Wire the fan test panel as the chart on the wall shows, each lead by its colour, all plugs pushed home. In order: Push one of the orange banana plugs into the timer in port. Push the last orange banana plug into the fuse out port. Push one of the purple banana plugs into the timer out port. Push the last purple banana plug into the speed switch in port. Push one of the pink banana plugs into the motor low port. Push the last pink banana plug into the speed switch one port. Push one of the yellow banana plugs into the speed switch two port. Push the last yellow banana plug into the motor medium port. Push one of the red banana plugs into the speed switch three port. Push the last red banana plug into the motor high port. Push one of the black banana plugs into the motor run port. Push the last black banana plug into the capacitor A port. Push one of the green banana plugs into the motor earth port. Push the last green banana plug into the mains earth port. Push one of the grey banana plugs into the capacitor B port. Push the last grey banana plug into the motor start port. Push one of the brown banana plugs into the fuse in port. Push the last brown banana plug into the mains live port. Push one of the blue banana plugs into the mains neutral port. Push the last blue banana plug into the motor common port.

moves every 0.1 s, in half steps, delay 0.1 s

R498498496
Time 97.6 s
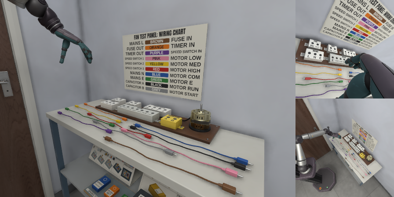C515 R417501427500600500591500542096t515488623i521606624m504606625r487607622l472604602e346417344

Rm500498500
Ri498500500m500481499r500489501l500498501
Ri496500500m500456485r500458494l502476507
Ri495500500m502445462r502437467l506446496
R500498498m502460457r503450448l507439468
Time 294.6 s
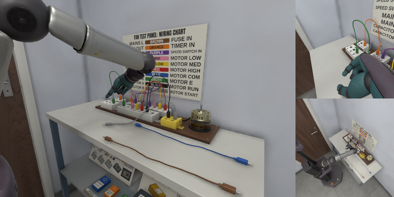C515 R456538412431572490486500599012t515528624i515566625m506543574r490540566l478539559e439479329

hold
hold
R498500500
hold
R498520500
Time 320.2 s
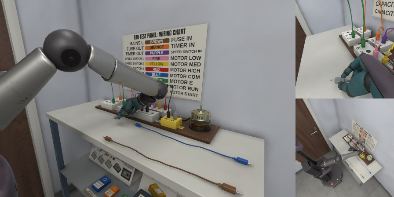C515 R467565415433572482474500597001t515535625i516558626m507544567r490541559l479540553e452496343

R510486495498510480500t501513496i502488496m500501498r499501498l500501499
R519476494495520461500m500501498l500501498
R527466492493528445500t501513496m500500498r500501498
R531460493492534433500t501514495i502487495m500500498
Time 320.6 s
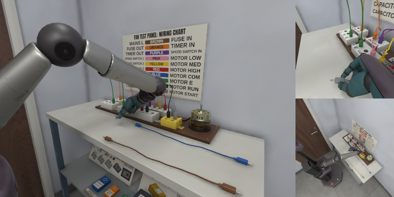C515 R468564415437576483477503597001t515535625i516558626m507545565r490542558l478541553e448491342

R535458493490536429500t502517494i503485494r500501499
R535458493490536427500t502519493i503483493
R537460493490536427500t502521492i503480492
R537462493490536427500t502523491i503478491
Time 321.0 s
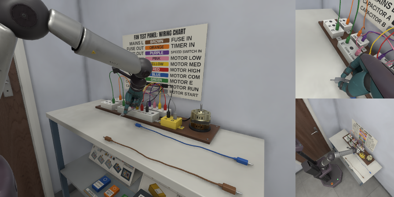C515 R475559414466593488500512599000t515536625i516558626m507545563r490543557l478541551e431475338

R535462493490536425500t503525490i505476490
R535462495490536425500
R536462497490536425500t506524491i498477489
R546464508490536427500
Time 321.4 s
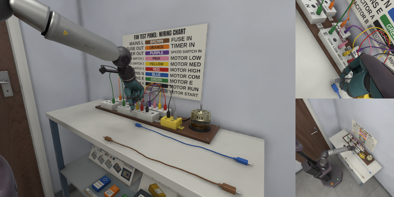C515 R484552413510598485530512595000t512537624i516558626m507545563r490543556l478541551e413467337

R556464525490536429500
R571468544492534431500
R579478561492530433500
R573496560493524443500
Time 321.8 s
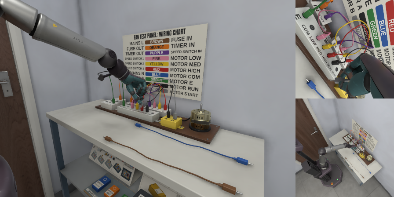C515 R494546415544586473552500585000t514537625i517558626m507545563r490543556l478541551e402466347

R548522546493516459500
R524538524
R509544509
R504536500t506522491i503479491
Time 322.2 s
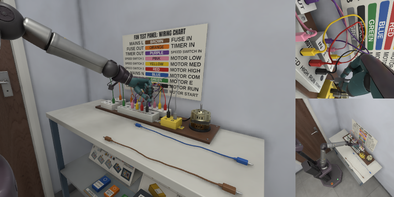C515 R504548423560572465560489579000t514537625i517558626m507545563r490543556l478541551e397474366

Rt505516495i501486495m500500499r500501499l500501499
R500508498500500498500t504513496i501489496
hold
Rt500513496i502489496
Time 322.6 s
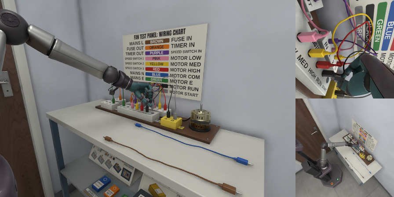C515 R505553424561571464560488579001t518536625i516558626m507545562r490543556l478542551e396477371

Rt498513496i502488496
hold
hold
hold
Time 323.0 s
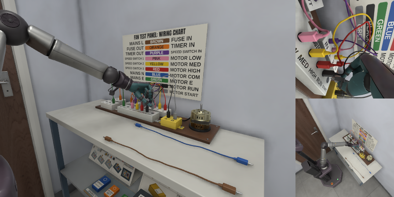C515 R505553424562570464560488579001t516536625i516558626m507545562r490544556l478542550e395477371

R502500496
hold
hold
hold
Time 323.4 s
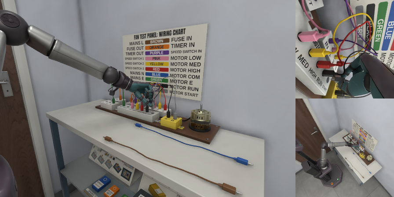C515 R505553424562570464560488579001t515536625i516558626m507545562r490544556l478542550e395477371

hold
R500502498496500502500
R498506498492500503500
R498510498492500503500
R498512498
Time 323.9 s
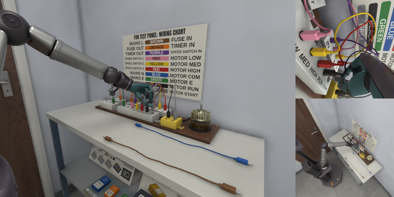C515 R505553424561570463560490579001t515536625i516558626m507545562r490544556l478542550e396477371

R500514498
R500514496
R500510496
Rt502514495i503486495
